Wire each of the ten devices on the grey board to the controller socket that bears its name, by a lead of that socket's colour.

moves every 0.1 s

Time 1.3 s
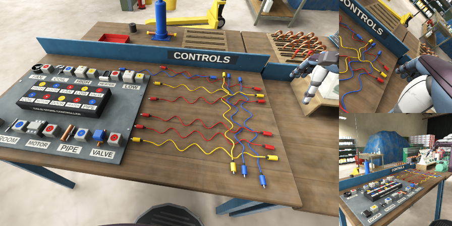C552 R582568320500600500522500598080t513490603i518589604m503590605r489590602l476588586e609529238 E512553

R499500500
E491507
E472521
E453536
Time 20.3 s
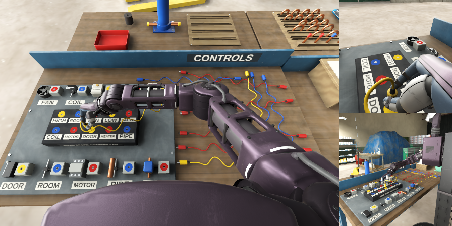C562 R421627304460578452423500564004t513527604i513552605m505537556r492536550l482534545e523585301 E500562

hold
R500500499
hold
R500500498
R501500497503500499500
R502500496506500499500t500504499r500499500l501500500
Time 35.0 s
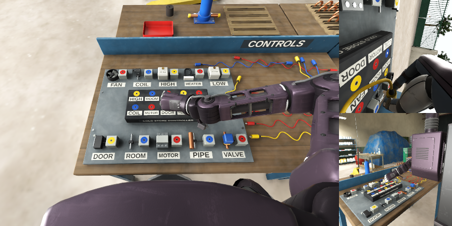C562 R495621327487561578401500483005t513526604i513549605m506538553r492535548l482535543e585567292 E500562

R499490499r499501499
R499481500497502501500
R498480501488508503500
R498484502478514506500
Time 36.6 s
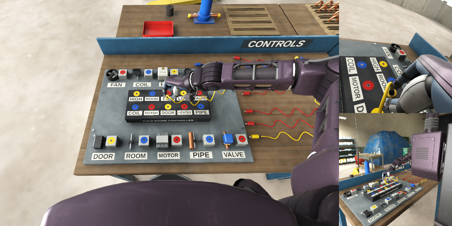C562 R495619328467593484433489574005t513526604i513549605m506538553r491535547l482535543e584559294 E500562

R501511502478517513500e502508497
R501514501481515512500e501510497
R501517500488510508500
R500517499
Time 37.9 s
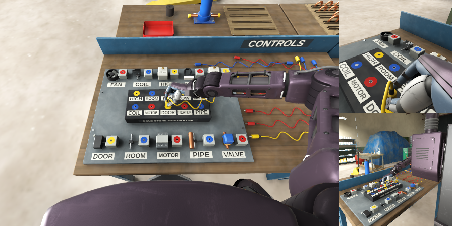C562 R495628328449581470452502587005t513526604i513549605m506538553r491535547l482535543e584565293 E500562

R500504499
R499503499
R499503499501500500500
hold
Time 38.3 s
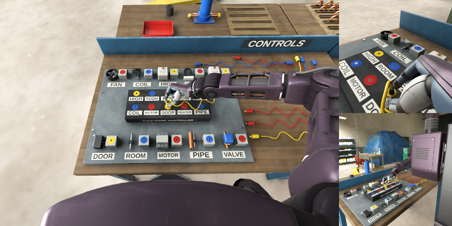C562 R495629328449581470452502587005t513526604i513549605m506538553r491535547l482535543e583566293 E500562

R500501499500500500500
hold
hold
R499501500499500499500t501515495i502488496r500501500
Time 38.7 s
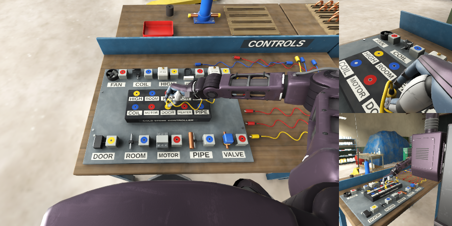C562 R496629328449581470451502587005t513526604i513549605m506538553r491535547l482535543e583566293 E500562

Rt503522491i504481491
R499502499t503523491i504479491
R500503499t502523490i504478490
R500504499500500500500
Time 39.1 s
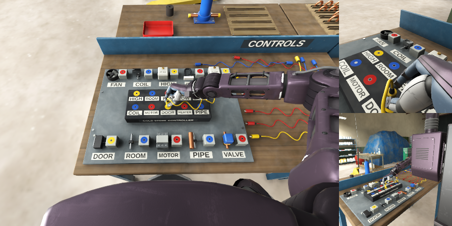C562 R496630328450581470451502587003t514528604i513549605m506538553r491536547l482535543e583566294 E500562

R500504499
R499504499500500500500
R499503499
R499503499500500500500
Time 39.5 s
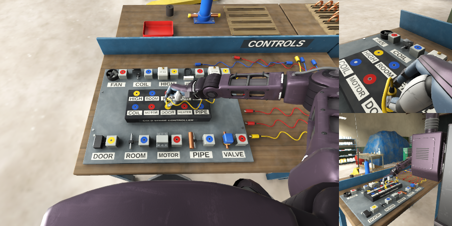C562 R496630328449581470451502587003t514528604i514550605m506538553r491536547l482535543e583566294 E500562

hold
R500503499501500500500t501521492
R500503498503500501500
R501503498505500503500t501520492i503479490
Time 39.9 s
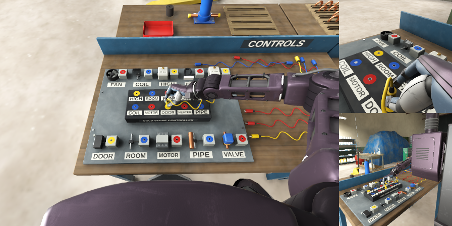C562 R496630328449581472451500587003t514528604i514550605m506538553r491536547l482535543e584567293 E500562

R501504498504500502500
R500505498502500501500
R499505499
R500505499t500519493i504480492
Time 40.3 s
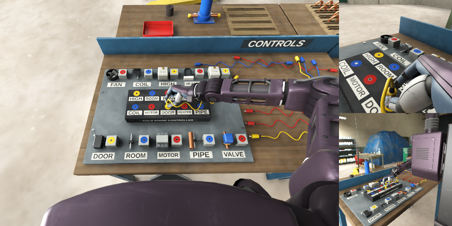C562 R496630328446581475451495587003t515528604i513550605m506538553r491536547l482535543e585570291 E500562

R500505499
hold
hold
R500505499501500500500t500527487i506471484
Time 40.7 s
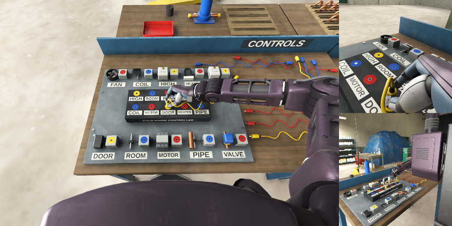C562 R496630328446581475451494587003t515528604i513550605m506538553r491536547l482535543e585570291 E500562

Rt501531484i507468481
Ri507467481
R500506499t501531484
R500507499500500500500
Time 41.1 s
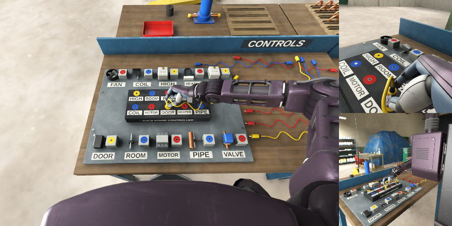C562 R496631328446580476451493587003t515529604i513550605m506538553r491536547l482535543e585571290 E500562

R500508498501500500500i507467480
R500509499
R500509499
hold
